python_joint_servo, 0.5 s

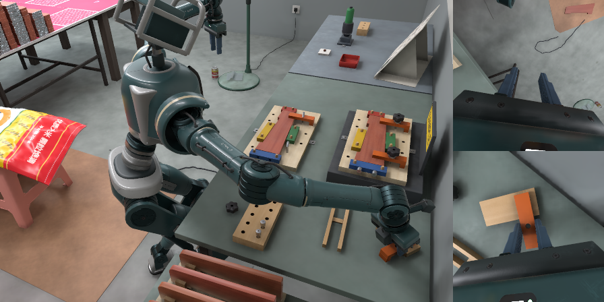R joints 105 79 -115 55 -70 65 -33, 461 -668 811, 35 3 -93, 8 -100 0, 25. L joints 131 78 -103 111 -71 112 -134, 351 379 991, 0 0 -100, -17 98 0, 41. Torso joints 253. Base. Camera -154 -1099 1605, 27 75 -60, 93 -36 -3
right.servo_j([1.831, 1.379, -2.013, 0.960, -1.226, 1.136, -0.571])
right.gripper.move(0.025)
left.servo_j([2.289, 1.353, -1.802, 1.943, -1.244, 1.954, -2.331])
left.gripper.move(0.041)
torso.move(0.253)
base.move(0.000, 0.000, 0.000)

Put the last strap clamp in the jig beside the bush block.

right.servo_j([1.914, 1.453, -1.948, 1.186, -1.304, 1.259, -0.650])
right.gripper.move(0.001)
